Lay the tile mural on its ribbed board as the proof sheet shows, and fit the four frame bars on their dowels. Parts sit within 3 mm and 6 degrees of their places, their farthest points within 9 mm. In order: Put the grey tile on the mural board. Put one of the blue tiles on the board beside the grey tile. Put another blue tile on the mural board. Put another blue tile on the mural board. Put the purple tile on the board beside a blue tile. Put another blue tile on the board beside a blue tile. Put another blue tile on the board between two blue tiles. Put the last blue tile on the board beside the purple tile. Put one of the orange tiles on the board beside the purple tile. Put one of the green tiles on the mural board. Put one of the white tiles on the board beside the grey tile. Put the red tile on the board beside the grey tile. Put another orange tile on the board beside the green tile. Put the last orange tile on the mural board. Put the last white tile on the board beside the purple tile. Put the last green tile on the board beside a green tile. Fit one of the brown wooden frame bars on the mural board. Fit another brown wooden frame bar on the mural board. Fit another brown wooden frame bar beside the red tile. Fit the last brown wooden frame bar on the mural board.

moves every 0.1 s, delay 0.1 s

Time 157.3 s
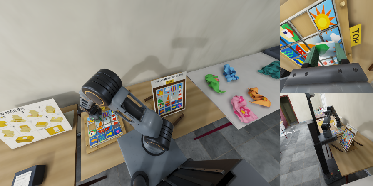C553 R416675314500600500472500596048e467561295

R476506473500489501500
R486505486499494501500
R494503495
hold
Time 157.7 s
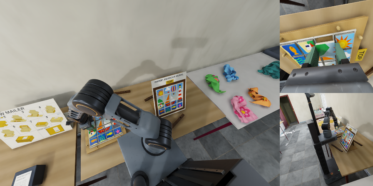C553 R408677304500600500460500592048e464564291

hold
hold
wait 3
R501503500
R502507500500501500500
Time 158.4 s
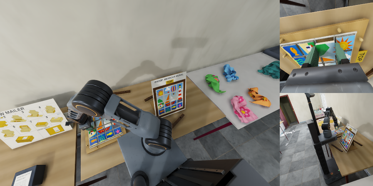C553 R408678304499600500459500591048e463564291

R501509500
R500508500
R500505500
R500502500500500500510
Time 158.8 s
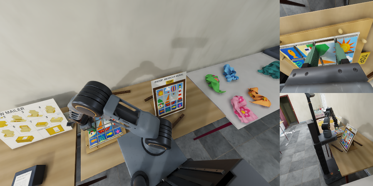C553 R408681304500600500460500592048e462566291

R500501500500500500506
R500500500
hold
hold
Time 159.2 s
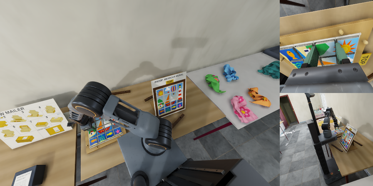C553 R408682304500600500460500592054e462566292

hold
R501496502
R504490506
R511485518500501500500
R520482533500502499484
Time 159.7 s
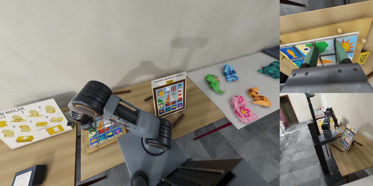C553 R409680305500600500460500592054e463565292

R527483548500503500500
R532488556500504500500
R535494560501504500500
R535498561501504499500
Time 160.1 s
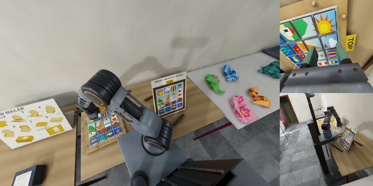C553 R418673323499600499464500593054e471559300

R535500561500504499500
R535500561500504499500
R535500561501504500500
R536500561501504500500
